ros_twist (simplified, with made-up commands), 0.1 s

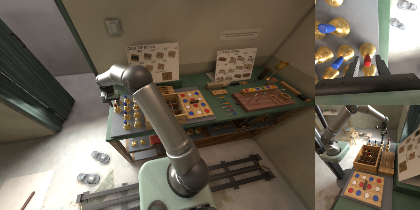R 553 355 94, 0 0 -100, 0 100 0, 40. Camera 7 136 702, 62 -12 -77, -18 -98 0

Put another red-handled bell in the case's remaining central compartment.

twist: {linear: {x: 0.000, y: 0.000, z: -0.006}, angular: {x: 0.00, y: 0.00, z: 0.00}}
gripper: {position: 0.000}
